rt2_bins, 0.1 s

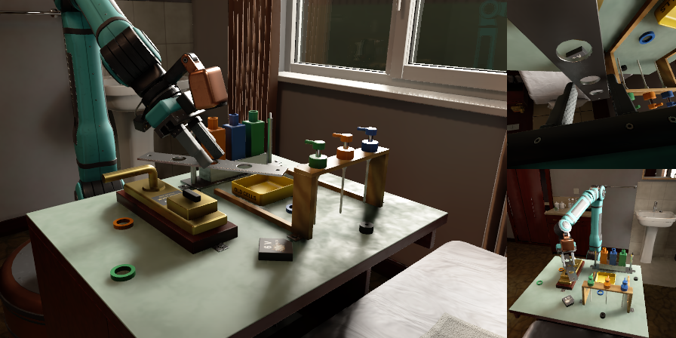R 668 -52 150, 59 31 -74, -47 88 -1, 43. Camera 1263 -512 386, -68 65 -33, 69 73 1

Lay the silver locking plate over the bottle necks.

0 116 141 131 127 127 142 178
